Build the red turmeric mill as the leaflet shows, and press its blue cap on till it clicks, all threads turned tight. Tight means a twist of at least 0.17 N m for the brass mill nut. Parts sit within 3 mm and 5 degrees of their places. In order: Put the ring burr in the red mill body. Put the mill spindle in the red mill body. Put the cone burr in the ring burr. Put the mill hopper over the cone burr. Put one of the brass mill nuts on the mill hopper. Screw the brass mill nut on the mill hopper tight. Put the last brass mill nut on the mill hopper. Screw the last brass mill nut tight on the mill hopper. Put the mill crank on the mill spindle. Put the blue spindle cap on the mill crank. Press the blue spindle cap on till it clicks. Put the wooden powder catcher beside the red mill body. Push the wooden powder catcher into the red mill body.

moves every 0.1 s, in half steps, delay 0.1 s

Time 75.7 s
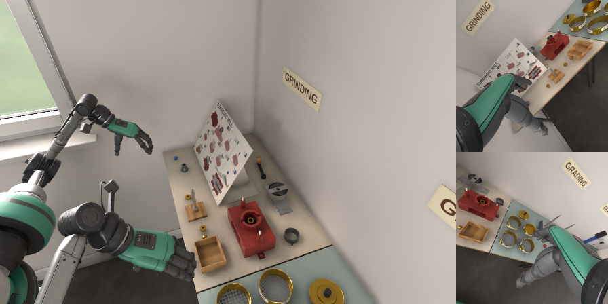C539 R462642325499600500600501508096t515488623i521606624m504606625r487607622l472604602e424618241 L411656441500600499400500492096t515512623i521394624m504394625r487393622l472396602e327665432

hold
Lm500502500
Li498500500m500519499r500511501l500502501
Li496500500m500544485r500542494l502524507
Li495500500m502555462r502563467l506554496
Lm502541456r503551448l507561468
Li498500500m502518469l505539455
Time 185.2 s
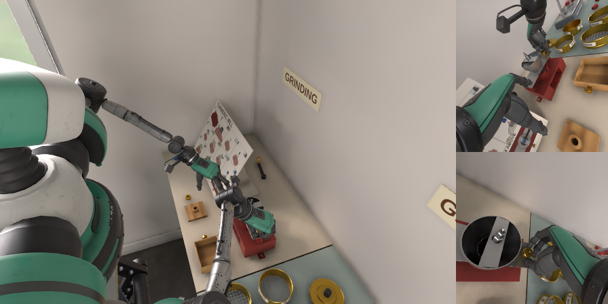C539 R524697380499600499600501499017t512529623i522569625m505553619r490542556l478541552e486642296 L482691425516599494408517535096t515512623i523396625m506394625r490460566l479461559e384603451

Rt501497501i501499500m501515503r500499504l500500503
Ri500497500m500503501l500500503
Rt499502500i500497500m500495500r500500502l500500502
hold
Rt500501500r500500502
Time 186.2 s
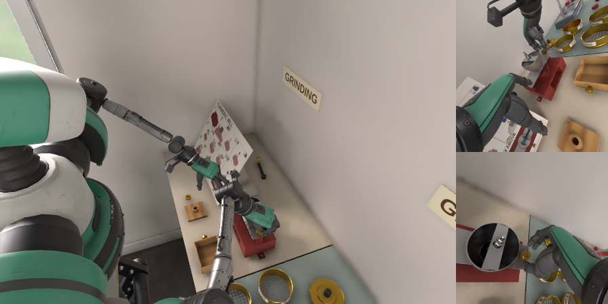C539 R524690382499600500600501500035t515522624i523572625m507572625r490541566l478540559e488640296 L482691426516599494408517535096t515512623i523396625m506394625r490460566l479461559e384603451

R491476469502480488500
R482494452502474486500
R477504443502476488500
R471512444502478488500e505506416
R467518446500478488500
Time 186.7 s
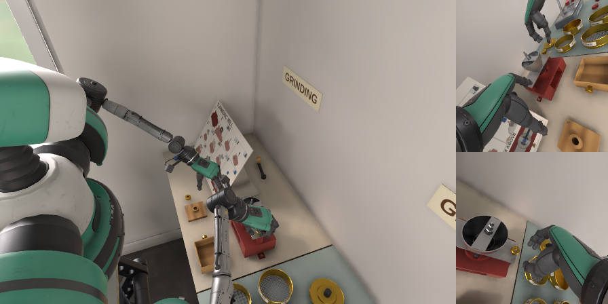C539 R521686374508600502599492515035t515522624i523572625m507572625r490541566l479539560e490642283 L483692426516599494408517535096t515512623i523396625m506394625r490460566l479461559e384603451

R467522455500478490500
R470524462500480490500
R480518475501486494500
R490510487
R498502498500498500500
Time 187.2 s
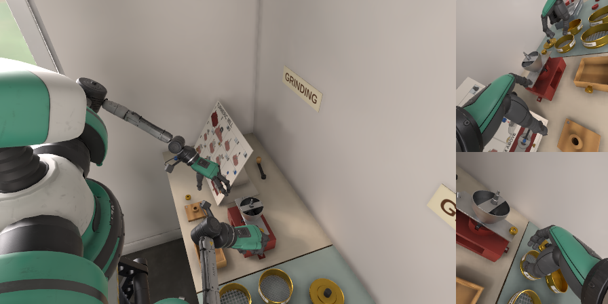C539 R514691363517598505593483531035t515522624i523572625m507572625r490541566l479539560e489643267 L482691426516599494408517535096t515512623i523396625m506394625r490460566l479461559e384603451

hold
hold
hold
hold
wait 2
L503496495
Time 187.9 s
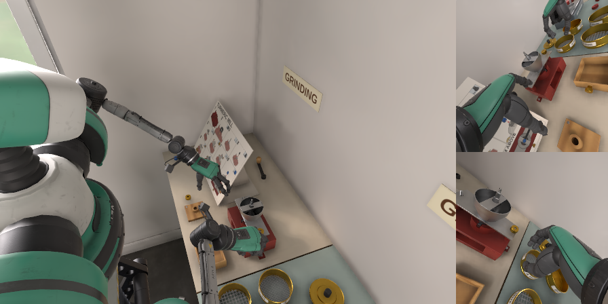C539 R514691363517598505593483532035t515522624i523572625m507572625r490541566l479539560e489643266 L482691426516599494408517535096t515512623i523396625m506394625r490460566l479461559e384603451

L510488488498504498500
L518478475496506499500
L527466463494508499500
L532454457494512499500e503530495
L535442454493514497500e503536493
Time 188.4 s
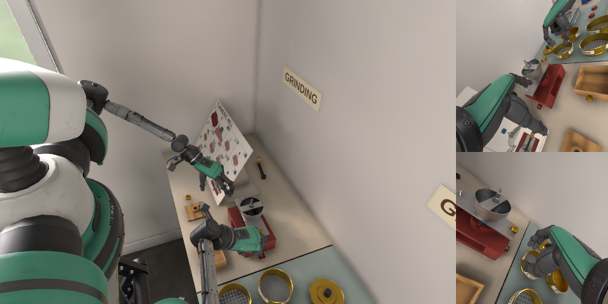C539 R514691363517598505593483532035t515522624i523572625m507572625r490541566l479539560e489643266 L488685419517598490410519540096t515512623i523396625m506394625r490460566l479461559e385607451

L531434455493512497500e503538491
L530422461495510497500e502542490
L522418470497510496500e498546486
L514414484e495548483
L504414499502502498500e491546479
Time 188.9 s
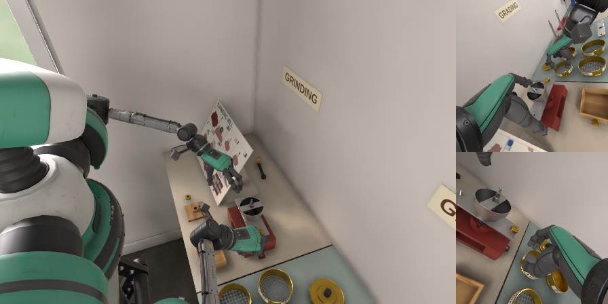C539 R514691363517598505593483532035t515522624i523572625m507572625r490541566l479539560e489643266 L494668410518597485415523547096t515512623i523396625m506394625r490460566l479461559e385615449

L494420513e488546478
L484428527504496499500e486544476
R500500500 L475436536506490501500e484540476
L468442543507488503500e482536476
L464454544507488503500e484530476
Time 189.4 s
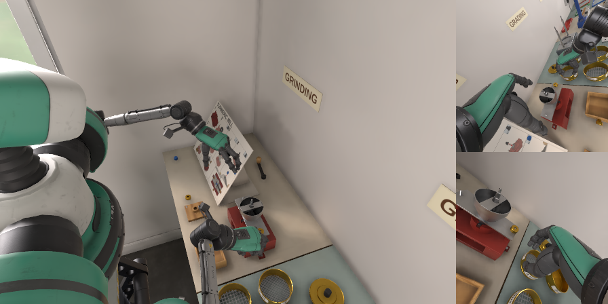C539 R514691363517598505593483532035t515522624i523572625m507572625r490541566l479539560e489643266 L491649416519598489413522544096t515512623i523396625m506394625r490460566l479461559e382627443

L466464542505488505500e485524480
L469474535505488505500e487516484
L474480528505490503500e490512489
L483488519503494504500e493508493
L491494509e498502498
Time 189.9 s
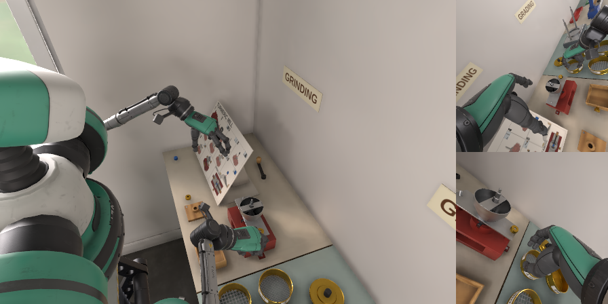C539 R514691363517598505593483532035t515522624i523572625m507572625r490541566l479539560e489643266 L483642425516598494408517536096t515512623i523396625m506394625r490460566l479461559e378633437

hold
L500500500500500500500
hold
hold
L500500498
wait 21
R473500508500496500500 L492526511t500490501i500506500m500506500
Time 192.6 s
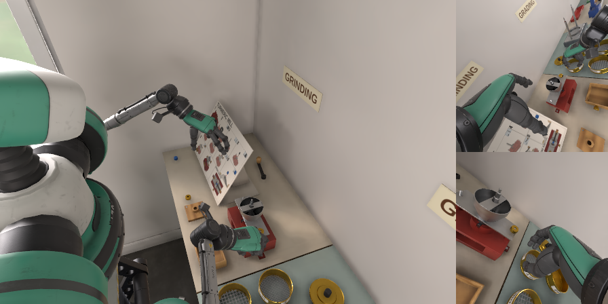C539 R514691363517598505593483532035t515522624i523572625m507572625r490541566l479539560e489643266 L482641425516599494408517536096t515512623i523396625m506394625r490460566l479461559e378633437

R446502516500492500500 L479552523500498500500t500484501i500511500m500512500
R428502519500486500500 L469576533501494504500t500485501i500512500m500512500
R426500518502480498500e495508505 L464582540501492506500t500488500i501511500m500512500
R428500517500478498500e497506505 L465580538501490508500t500487500i501513500m500512500
R430500517500480500500e495506509 L469574533501486508500t500486500i500513500m500512500
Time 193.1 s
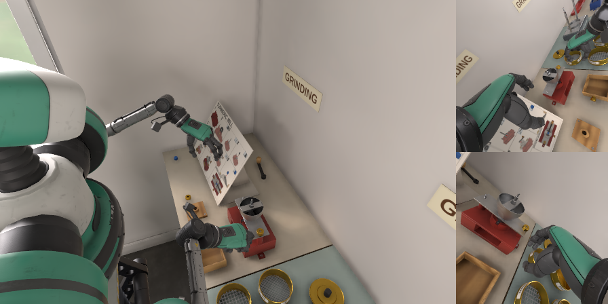C539 R502691366517598507590482540035t515522624i523572625m507572625r490541566l479539560e487645268 L477655431514599494407515533072t515495624i523409625m506407625r490460566l479461559e371638430

R430498519500476502500 L465578534500476510500t500488500i500512500m500512500
R430498517498472502500 L455586535500468512500t500497500i500505500m500512500
R432498517498474500500 L455584533500464512500t500498500i500505500m500505500
R440500515500482500500 L458576529502462510500t500498500i500503500m500504500
R463500510500490500500 L457578525502460510500t500496500r500500499
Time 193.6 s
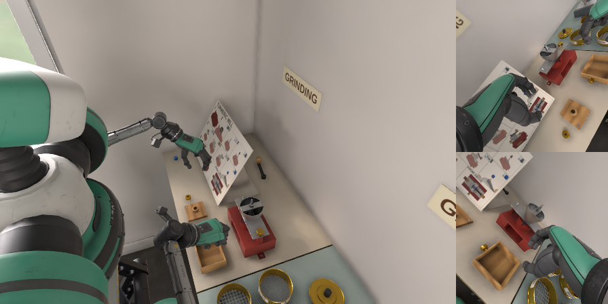C539 R484691371515598510579482559035t515522624i523572625m507572625r490541566l479539560e485647270 L467676440506600496401507512042t515482624i524424625m506425625r490460566l479461559e362642419

L455584523502456510500t500499500r500500499
L458584517503458508500t500496500i500502500m500502500
L465580511503464504500t501500500i500501500m500501500r500500501
L472582504504472501500t500501500
L478586501504478501500t500501500i500499500m500499500
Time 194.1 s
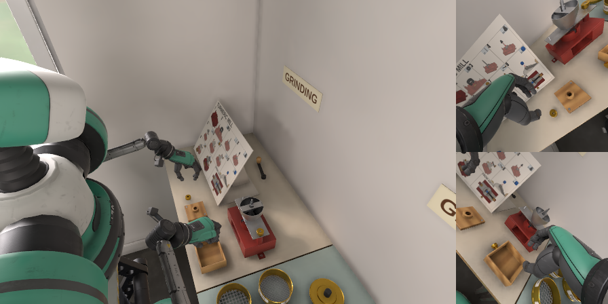C539 R479691372514598510576482562035t515522624i523572625m507572625r490541566l479539560e484648271 L456696445501600498403500477035t515478624i524428625m506428625r490460566l479461559e356646405

R500500500 L486580500502488502500
L496564501
L500538500
hold
hold
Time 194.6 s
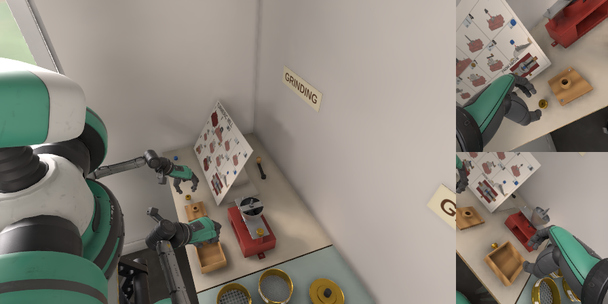C539 R480691372514598510576482562035t515522624i523572625m507572625r490541566l479539560e484648271 L452714445500600500405500468037t515479624i524427625m506427625r490460567l479461559e358650398

hold
L500498500500498500500
hold
R500500500
hold
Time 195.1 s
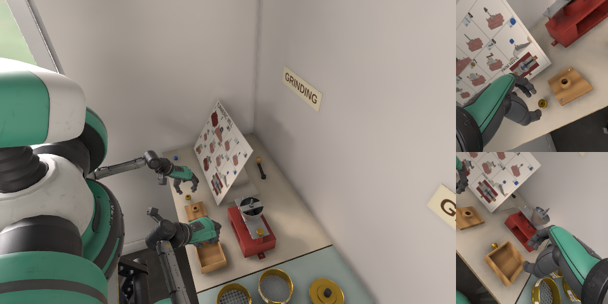C539 R479691372514598510576482562035t515522624i523572625m507572625r490541566l479539560e484648271 L452714445500600500406500467037t515479624i524427625m506427625r490460567l479461559e358650398

R498500500
hold
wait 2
L501516494
L500532490500502498500t500497500i500503500m500503500
L501542492i500501500m500501500r500500499
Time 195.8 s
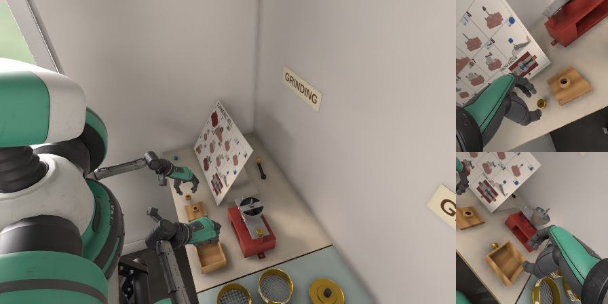C539 R479691372514598510577482562035t515522624i523572625m507572625r490541566l479539560e484648271 L453716444500600500406500467037t515479624i524427625m506427625r490460567l479461559e358650397

L499540496t500492498i500503499m500504499r500500498l500500499
L500526498t500499500i500501500m500501500r500500499l500501500
Lt500495499i500503500m500503499l500500499
L500500500t500503501i500500501m500500501r500500501l500500501
Lt500499500m500501500
Lt500494499i499502499m500503499r500499498l500500499
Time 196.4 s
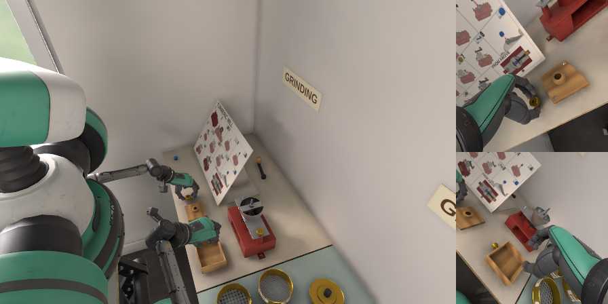C539 R479691372514598510576482562035t515522624i523572625m507572625r490541566l479539560e484648271 L453723444501600500405500468029t515474624i524430625m506430625r490460566l479461559e359651397

Lt500496500i500506500m500504500r500499500l501500500
Lt500493501i500511500m500509501r500500501
Lt500499501m500509501l500500501
Lt500500499i500500499m500500499
Lt501493497i499500499m500500498r500500498l500500499
